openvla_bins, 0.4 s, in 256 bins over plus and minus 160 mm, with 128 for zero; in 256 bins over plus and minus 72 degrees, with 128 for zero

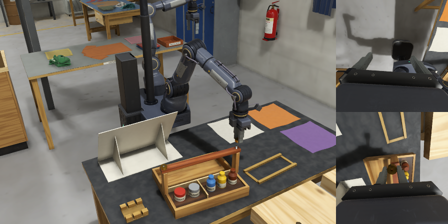R 323 121 1485, 4 88 48, 34 44 -83, 27. L 170 -564 2230, 4 88 48, 40 42 -81, 110. Base. Camera 1060, -4 -88 -48

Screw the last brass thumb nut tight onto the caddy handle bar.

123 138 123 128 127 128 52 128 128 128 128 128 128 255 128 128 128
